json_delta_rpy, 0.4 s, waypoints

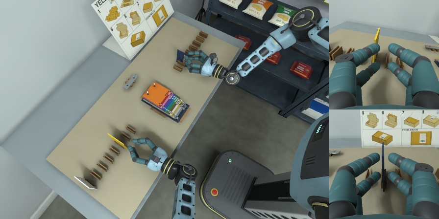R 618 -238 921, 100 -1 -9, -1 -100 0, 12, tips 19 -14 131, 19 14 131, -19 14 131, -19 -14 131. L 585 234 927, 100 2 -9, 3 -99 15, 12, tips 19 14 131, 19 -14 131, -19 -15 131, -19 14 131. Base. Camera 386 323 1674, 23 -34 -91, -84 -54 -1

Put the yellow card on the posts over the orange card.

{"right": {"position": {"x": 0.2, "y": -0.2, "z": 0.0}, "rotation": {"roll": 0.0, "pitch": 0.1, "yaw": 0.0}, "grip": 0.10, "thumb": {"thumb_x": 0.0, "thumb_y": -0.1, "thumb_z": 0.0}, "middle": {"middle_x": 0.0, "middle_y": -0.5, "middle_z": -0.1}, "ring": {"ring_x": 0.0, "ring_y": -0.1, "ring_z": 0.0}}, "left": {"position": {"x": 30.7, "y": 22.2, "z": -5.8}, "rotation": {"roll": 8.2, "pitch": 0.0, "yaw": -2.6}, "thumb": {"thumb_x": 0.0, "thumb_y": 0.1, "thumb_z": 0.0}, "index": {"index_x": 0.0, "index_y": 0.5, "index_z": -0.1}, "middle": {"middle_x": 0.0, "middle_y": 0.4, "middle_z": -0.1}, "ring": {"ring_x": 0.0, "ring_y": -0.3, "ring_z": -0.1}}, "base": {"forward": 0.1, "left": -0.1, "turn_left": 0.0}}
